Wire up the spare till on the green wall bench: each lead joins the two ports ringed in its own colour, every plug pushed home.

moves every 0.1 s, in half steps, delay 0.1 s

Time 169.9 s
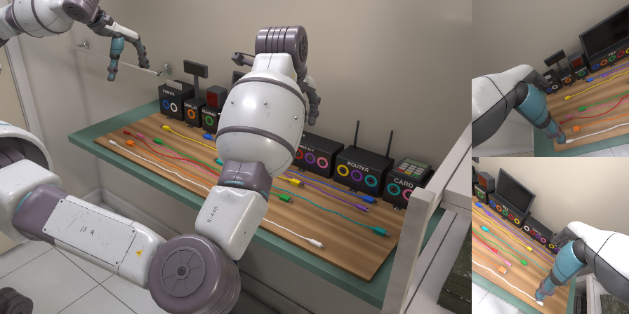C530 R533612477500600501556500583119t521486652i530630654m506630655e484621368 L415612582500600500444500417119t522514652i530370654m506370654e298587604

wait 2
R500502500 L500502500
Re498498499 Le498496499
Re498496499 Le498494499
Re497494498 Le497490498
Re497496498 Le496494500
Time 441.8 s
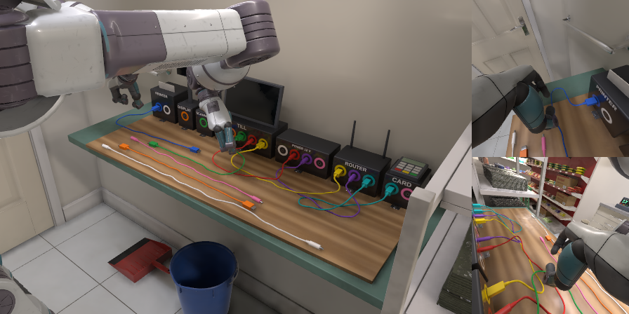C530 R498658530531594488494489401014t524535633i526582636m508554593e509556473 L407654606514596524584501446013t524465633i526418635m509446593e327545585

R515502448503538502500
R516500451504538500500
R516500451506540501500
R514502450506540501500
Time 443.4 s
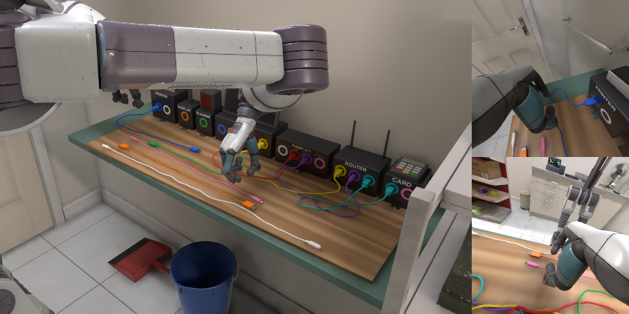C530 R505665504517596478424499435013t524535633i526582636m508554593e527561441 L407654606514596524584501446013t524465633i526418635m509446593e327545585

R532550470500502500500t501506497i501493497m500500499
R532548475t500501500i500498500m500500501
R522542483t500501500i500499500m500500501
R511534493t501508497i501492497m500500498
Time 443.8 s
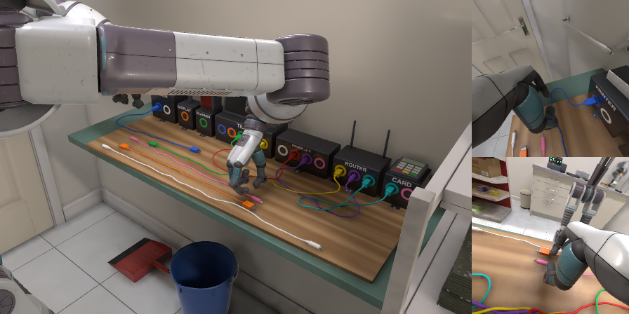C530 R512674498517596478423499436008t524537632i526578635m508554593e527566438 L407654606514596524584501446013t524465633i526418635m509446593e327545585

R507520504t500499500i500500501m501500500
R512508512t500501500i500499501m500500499
R517506515t499497502i499505503m500500501
R517506515i499504501
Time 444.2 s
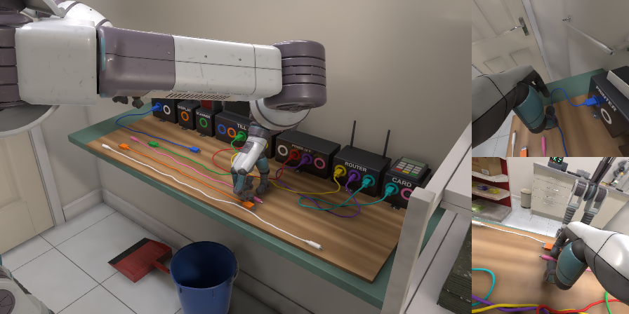C530 R513677499517596478423499436006t524539632i527576634m509554592e526568440 L406654606514596524584501446013t524465633i526418635m509446593e327545585

R518506516t500499501i499503501m500500501e495498516
R516508512e493498515
R511510509
R505514503i500501501
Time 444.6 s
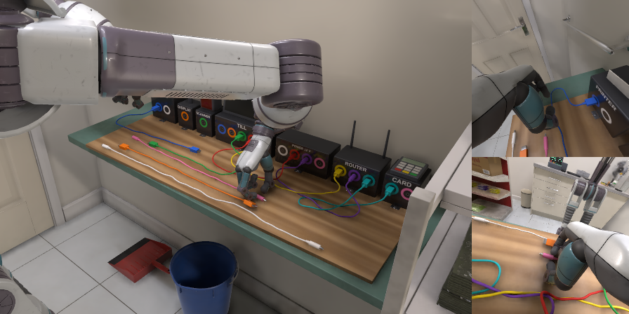C530 R517678502516596478423498436009t524538633i526580635m509554593e525568443 L407654606514596524584501446013t524465633i526418635m509446593e327545585

Ri500500501
R499508497
hold
hold
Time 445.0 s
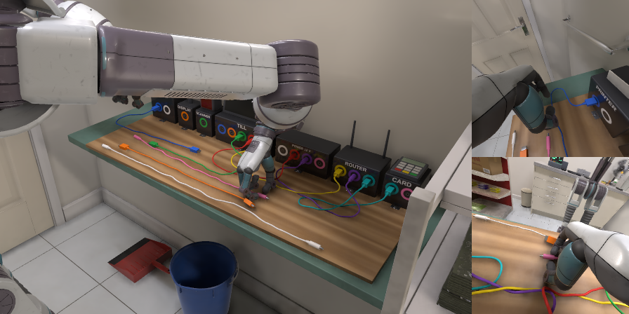C530 R517679503517596478423499436009t524538633i526579635m509554593e525568443 L407654606514596524584501446013t524465633i526418635m509446593e327545585

hold
Rt499500501
R499508497500496500500t499501501i500498500
R499506495500484500500t500504501i501495500
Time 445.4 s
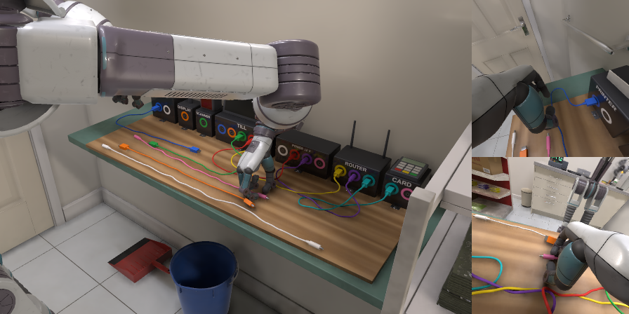C530 R517679503517596479423499436009t524538633i526579635m509554593e525568443 L407654606514596524584501446013t524465633i526418635m509446593e327545585

R499506495500476500500
R499506495i501495500
R498506496497492501500i500495500
Rt499503500i500495500
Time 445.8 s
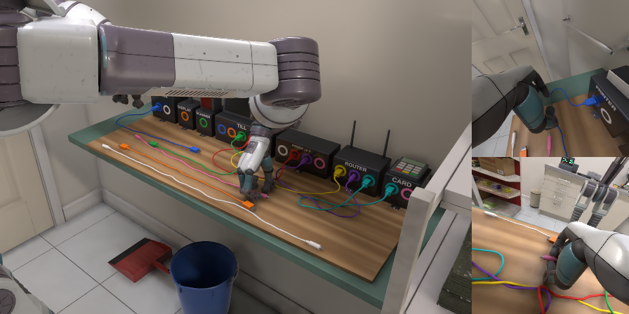C530 R517679502520596481431500428005t525539633i527573635m509554593e525567444 L407654606514596524584501446013t524465633i526418635m509446593e327545585

Rt499503500i500495500
Rt499504500i500501500
R498506496i500502500
Rt499501500i500498499
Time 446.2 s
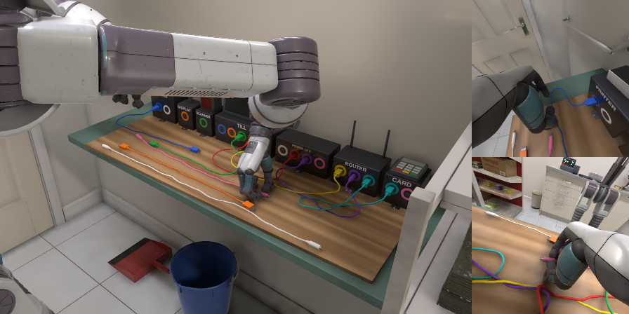C530 R517679502520596481432499427001t525541633i527570636m509554593e525568444 L407654606514596524584501446013t524465633i526418635m509446593e327545585

Rt500510496i502487494m500500497
Rt502519490i504479487m500499496
R498506496500500500500t503525487i505478485
Rm500500496
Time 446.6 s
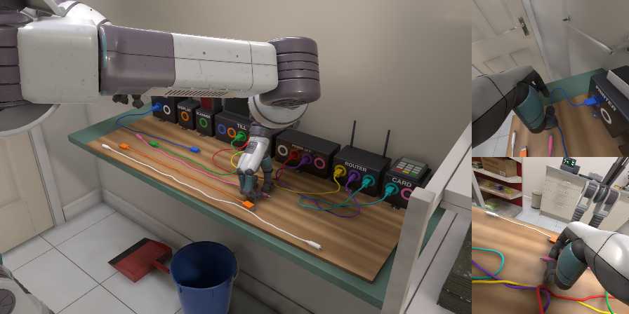C530 R517679502520596481432499427000t525542632i528566634m509554590e525568444 L407654606514596524584501446013t524465633i526418635m509446593e327545585

Rt502525487i504479486m500500496
Rt502525487m500500496
Rm500500496
R500498496t502524487i504479486m500500496
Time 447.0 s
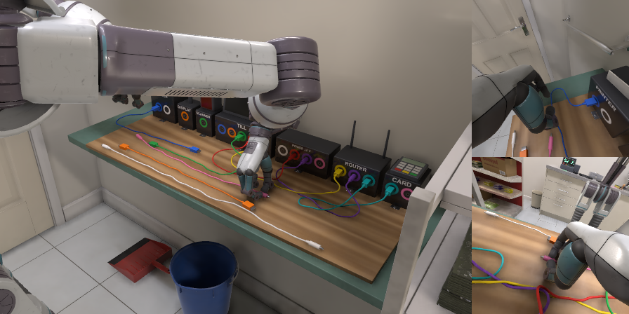C530 R517679502520596481432500427000t526543632i528566634m509554585e525567444 L407654606514596524584501446013t524465633i526418635m509446593e327545585

R505478491t502522488i504480487m500500496
R516458482m500500496
R538444465500496500500t502519489i504482488m500501497
R557450441499488502500t501516492i503485491m500501497
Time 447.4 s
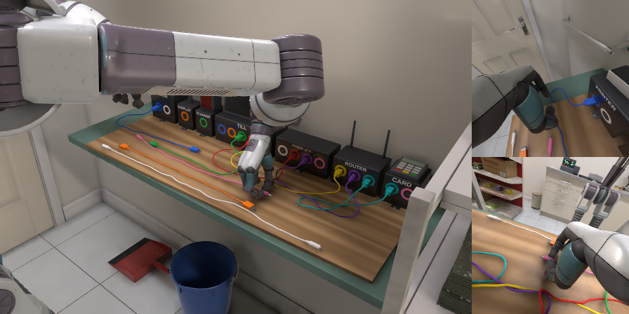C530 R519673500520596481432500427000t525543633i528567635m509554580e528563439 L407654607514596524584501446013t524465633i526418635m509446593e327545585

R572460429499478502500t500512494i502489494m500501497
R577468423499468502500t500509495i502491495m500501498
R577476423498464499500t500512494i502489494m500501499e522460436
R577480423498462499500t501514493i503487492e518462436
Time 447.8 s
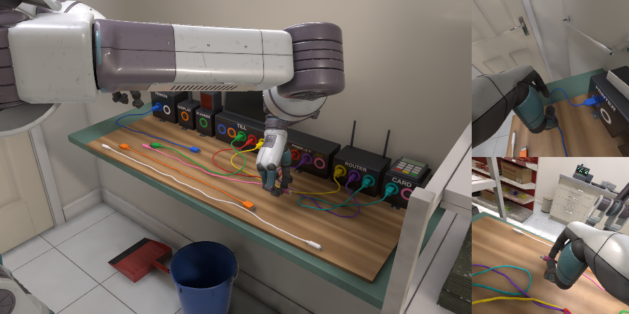C530 R534665485522596485446499416000t525543633i528567635m509555577e533555424 L407654606514596524584501446013t524465633i526418635m509446593e327545585

R581484425498462499500t501516492i503485491m500500501e516466435
R584486427498462499500t502518490i504483489e513472433
R588494432498464499500t502520489i504481488e511478436
R591494439498464499500i504481487e507480439
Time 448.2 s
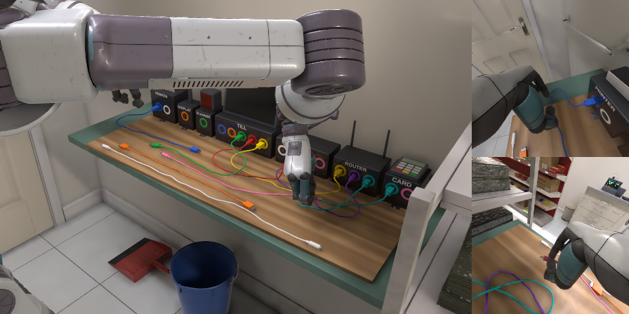C530 R550662471526596491470499405000t525543633i528567635m509556578e536549411 L407654606514596524584501446013t524465633i526418635m509446593e327545585

R595496443500464500500e505482442
R593500447500464500500e503498434
R586502452498466499500e502510436
R575502461501468498500
